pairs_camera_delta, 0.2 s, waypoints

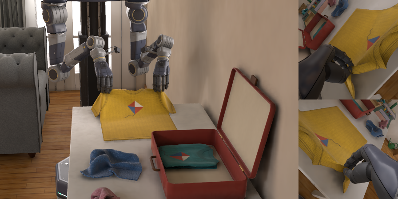R -202 -46 2261, -1 94 35, 43 32 -85, 0, tips 16 43 123, 19 57 126, 5 55 124, -12 50 122, -28 52 109. L 41 -52 2292, -2 94 35, 17 -34 92, 0, tips 16 -49 120, 23 -58 125, 5 -56 124, -12 -53 122, -28 -54 109. Base. Camera 858, 2 -94 -35

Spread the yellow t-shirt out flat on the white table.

R: position x=-32 y=-30 z=+11 rotation rx=+0.2 ry=+2.0 rz=+1.3 thumb thumb_x=+4 thumb_y=+31 thumb_z=-17 index index_x=+1 index_y=-23 index_z=-10 middle middle_x=+0 middle_y=-9 middle_z=-4 ring ring_x=+0 ring_y=+0 ring_z=+0 little little_x=+0 little_y=+0 little_z=+0 | L: position x=-31 y=-31 z=+10 rotation rx=+0.4 ry=-1.8 rz=-0.5 thumb thumb_x=+4 thumb_y=-22 thumb_z=-13 index index_x=-3 index_y=+18 index_z=-8 middle middle_x=+0 middle_y=+8 middle_z=-3 ring ring_x=+0 ring_y=-1 ring_z=+0 little little_x=+0 little_y=-1 little_z=+0
